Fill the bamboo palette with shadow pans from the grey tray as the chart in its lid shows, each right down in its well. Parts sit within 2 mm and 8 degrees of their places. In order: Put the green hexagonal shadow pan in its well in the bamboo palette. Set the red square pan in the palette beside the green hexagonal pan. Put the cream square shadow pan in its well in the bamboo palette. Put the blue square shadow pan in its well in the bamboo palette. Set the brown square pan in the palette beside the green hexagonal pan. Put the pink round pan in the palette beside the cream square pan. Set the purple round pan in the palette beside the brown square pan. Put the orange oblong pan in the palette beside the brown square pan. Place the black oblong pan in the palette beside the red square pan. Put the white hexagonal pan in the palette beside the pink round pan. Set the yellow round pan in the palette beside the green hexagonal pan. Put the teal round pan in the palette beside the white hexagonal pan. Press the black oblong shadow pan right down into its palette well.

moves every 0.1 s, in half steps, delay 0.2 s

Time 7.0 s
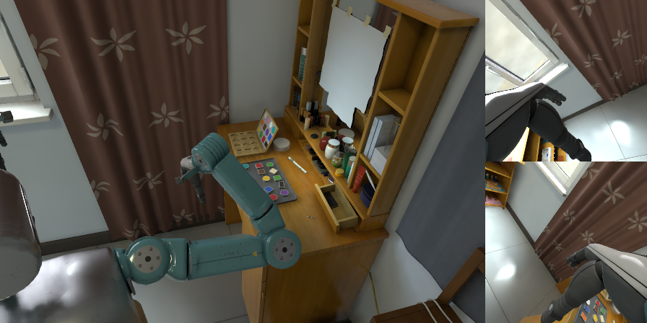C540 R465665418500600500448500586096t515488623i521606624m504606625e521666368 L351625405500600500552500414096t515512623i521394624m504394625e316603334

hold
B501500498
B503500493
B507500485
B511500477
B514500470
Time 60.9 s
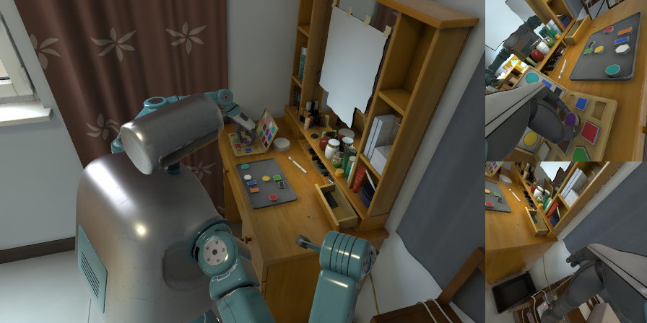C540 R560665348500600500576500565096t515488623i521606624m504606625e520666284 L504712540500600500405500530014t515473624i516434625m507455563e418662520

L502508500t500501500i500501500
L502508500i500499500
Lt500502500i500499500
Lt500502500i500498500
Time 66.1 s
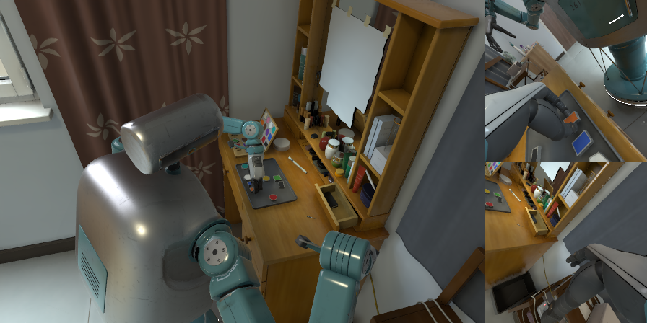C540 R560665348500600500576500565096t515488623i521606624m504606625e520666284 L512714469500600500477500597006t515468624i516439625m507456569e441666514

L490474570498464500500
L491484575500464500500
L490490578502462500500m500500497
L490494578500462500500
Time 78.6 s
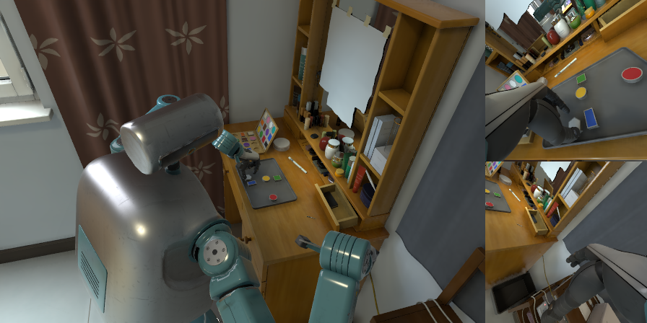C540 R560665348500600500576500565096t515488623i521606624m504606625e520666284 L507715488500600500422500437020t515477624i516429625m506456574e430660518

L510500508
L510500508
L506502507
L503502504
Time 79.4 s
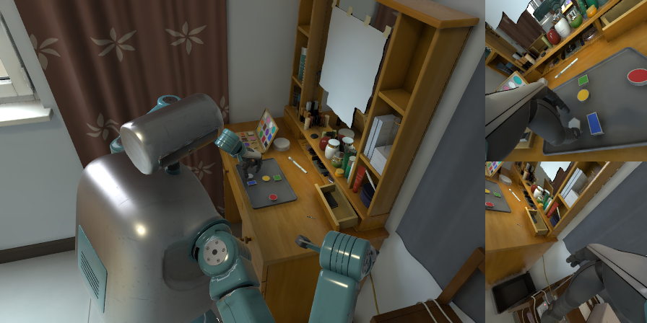C540 R560665348500600500576500565096t515488623i521606624m504606625e520666284 L510715490500600500422500437021t515478624i516429625m506456574e431660518

hold
Lt501499500
L498502498
L492500493
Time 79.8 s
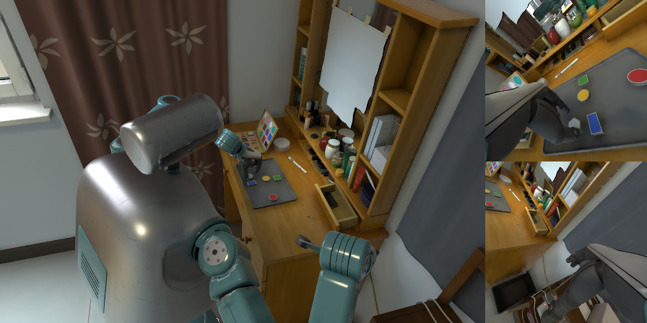C540 R560665348500600500576500565096t515488623i521606624m504606625e520666284 L510715490500600500422500437020t515478625i516429625m506456574e431660518

L488502492
L491504494t501500499
L495508495t500500499
L498510498
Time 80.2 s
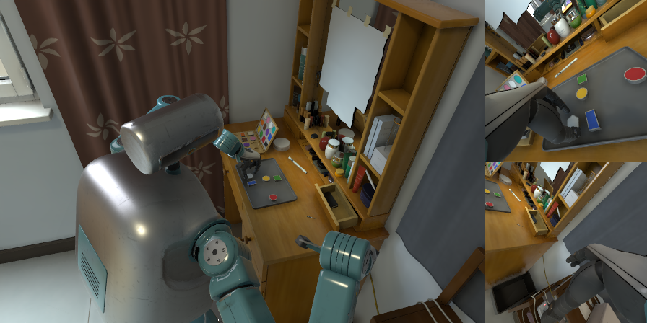C540 R560665348500600500576500565096t515488623i521606624m504606625e520666284 L508715489500600500422500437020t516477625i516429625m506456574e430660518

L500508500t499501500
L500504500
hold
hold
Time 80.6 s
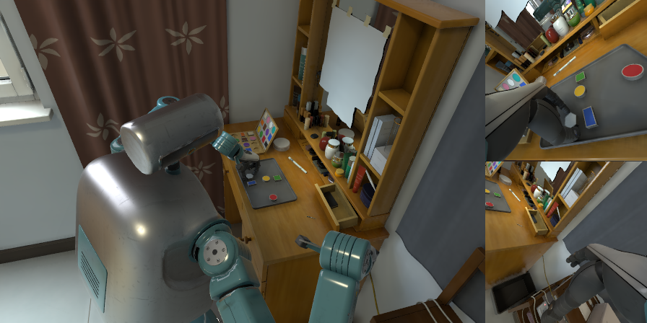C540 R560665348500600500576500565096t515488623i521606624m504606625e520666284 L507717489500600500422500437020t515478624i516429625m506456574e430661518

Lt500496500i500504500
hold
Lt500496500i499504500
Lt500496500i500504500
Li500505500
Lt500499500i500502500
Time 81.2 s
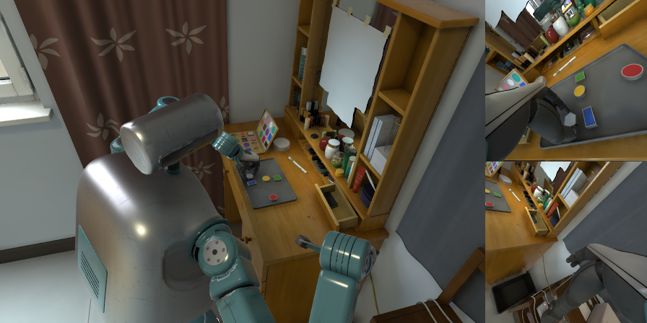C540 R560665348500600500576500565096t515488623i521606624m504606625e520666284 L508717489500600500422500437015t515474624i515432625m506456574e430661518

Lt500496499i500505499m500500499
Lt500492498i501509497m500500497
L500496500t501490497i502510497
L500484500t501489497i502511497m500500497e500484502
L501468514500494500500i501510498m500500497
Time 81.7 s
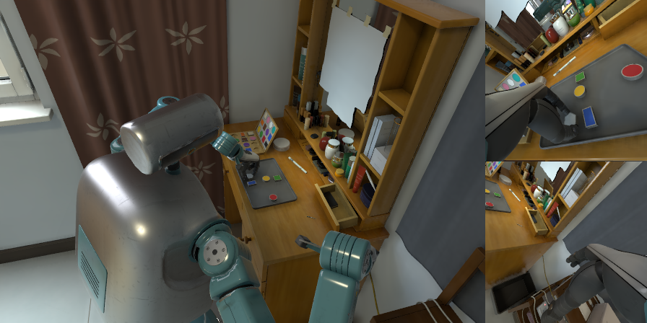C540 R560665348500600500576500565096t515488623i521606624m504606625e520666284 L507716489500600500422500437013t515473624i515435625m506456572e430661518

L504454540500484500500m500500497
L508454568500476500500t501490498m500500497
L511468590500472500500
L511484602500470500500m500500497
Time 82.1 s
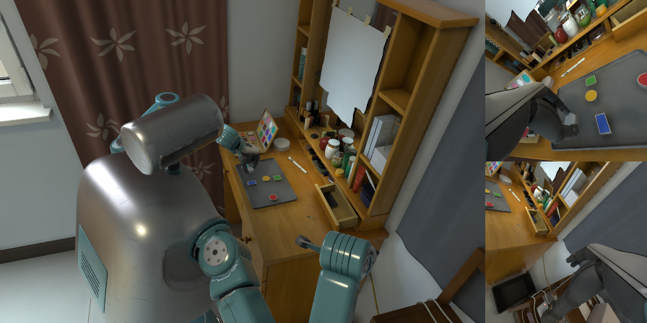C540 R560665348500600500576500565096t515488623i521606624m504606625e520666284 L508708496500600500429500430012t515472624i515434626m506456568e429656519

L514494605500470500500e494494501
L512500606500470500500m500500497e502494500
L512506608502468500500e508500498
L511512604502470500500e516506497
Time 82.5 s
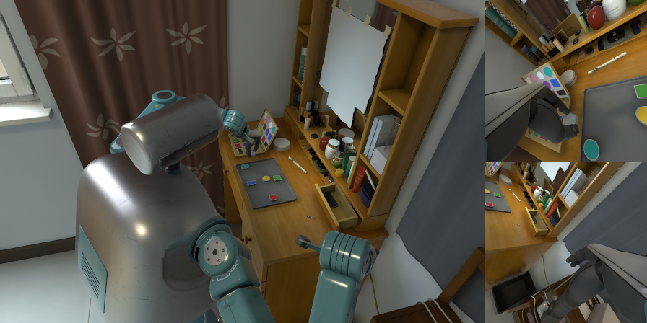C540 R560665348500600500576500565096t515488623i521606624m504606625e520666284 L511706518500600499446499416013t515473624i515434626m506456565e427655519

L512520596502472500500m500499498e522510496
L510524580502476500500
L507526554502482500500
L504520528502488500500
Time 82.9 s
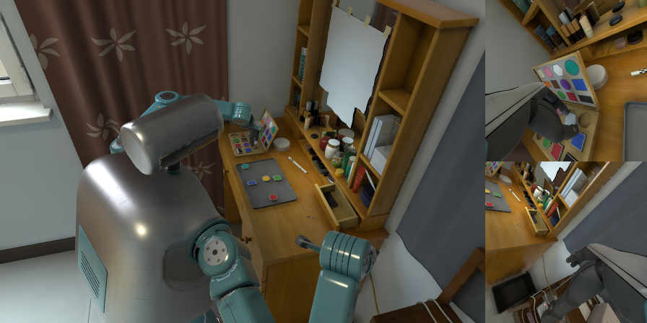C540 R560665348500600500576500565096t515488623i521606624m504606625e520666284 L513710538499600499465499406013t515473624i515434626m506455563e431657518

L502510512
hold
hold
hold
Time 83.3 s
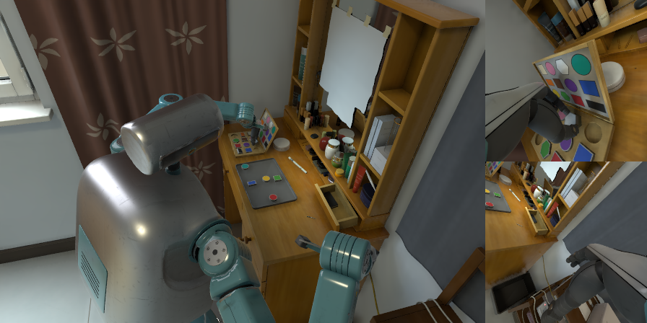C540 R560665348500600500576500565096t515488623i521606624m504606625e520666284 L514712542500600500470500405013t515473624i515434626m506455562e433658518

hold
L502506500500502500500
L504510499
hold
hold
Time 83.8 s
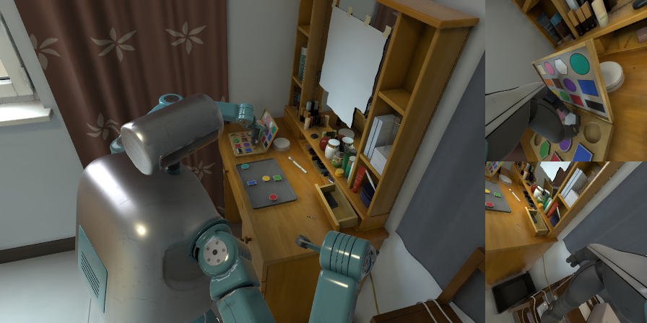C540 R560665348500600500576500565096t515488623i521606624m504606625e520666284 L514714542500600500469500405013t515473624i515434626m506455562e433659518

hold
Lt501495499i501505499
Lt501500500i500501500
Lt500501500i500499500
Lt500502500i500498500
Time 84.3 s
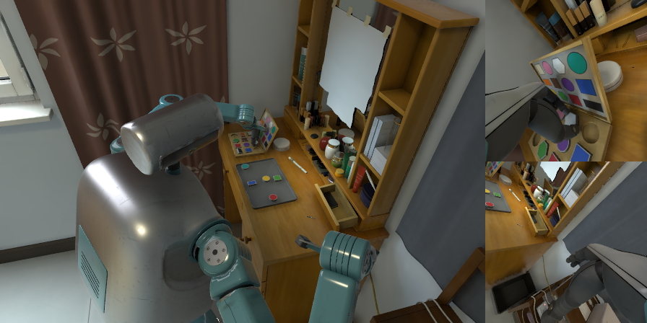C540 R560665348500600500576500565096t515488623i521606624m504606625e520666284 L515714542500600500469500405014t516473624i515434626m506455562e433659518

Lt499502500i500498500
Lt500503500i500497500
Lt500505500i500494500m500501504
Lt500504500m500502507
